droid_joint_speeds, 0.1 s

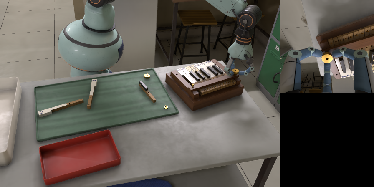R joints 30 54 50 5 68 170, 562 -336 90, 0 0 -100, -93 36 0, 29, tips 0 -23 133, 20 12 132, -19 11 133. Torso joints 251. Base. Camera 192 -1398 818, -2 78 -63, 100 4 1

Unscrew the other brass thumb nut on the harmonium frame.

[0.00, 0.00, 0.00, 0.00, 0.00, -0.19, 0.86, 0.000, 0.009, 0.000, 0.000, 0.000, 0.000, 0.000, 0.000, 0.000, 0.000, 0.000, 0.000, 0.00]
